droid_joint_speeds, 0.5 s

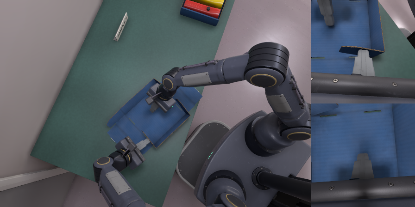R joints -29 52 -12 93 31 34 92, 492 65 17, 5 49 -87, 99 -12 -1, 0. L joints 13 34 -7 99 25 67 46, 423 192 58, -16 -69 -71, -97 23 0, 0. Torso joints 445. Base. Camera 375 175 972, 13 -14 -98, -77 -64 -1

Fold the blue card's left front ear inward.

[0.00, 0.00, 0.00, 0.00, 0.00, 0.00, 0.00, 1.00, -0.08, 0.00, 0.06, 0.27, 0.08, -0.29, -0.03, 1.00, 0.000, 0.000, 0.000, 0.000]
